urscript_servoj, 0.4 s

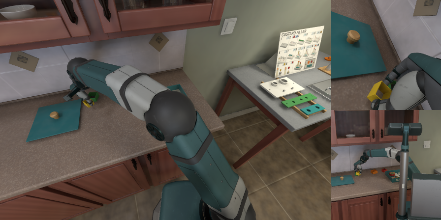R joints -58 34 68 41 -5, 411 593 976, 4 -2 -100, 47 88 0, 17, tips 15 23 124, 16 67 125, 6 44 72. Torso joints 478. Base. Head 6 50. Camera 17 181 1426, 64 7 -76, 11 -99 0
servoj([-1.0180, 0.5949, 1.1850, 0.7121, -0.0823])
rq_move(210)
set_thumb([0.015, 0.023, 0.124])
set_index([0.016, 0.067, 0.125])
set_middle([0.006, 0.044, 0.072])
set_torso([0.478])
set_base([0.000, 0.000, 0.0000])
set_head([0.1063, 0.8668])

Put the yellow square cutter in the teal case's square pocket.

servoj([-0.9381, 0.4470, 1.3772, 0.6656, -0.0847])
rq_move(219)
set_thumb([0.015, 0.025, 0.123])
set_index([0.016, 0.066, 0.126])
set_middle([0.006, 0.044, 0.073])
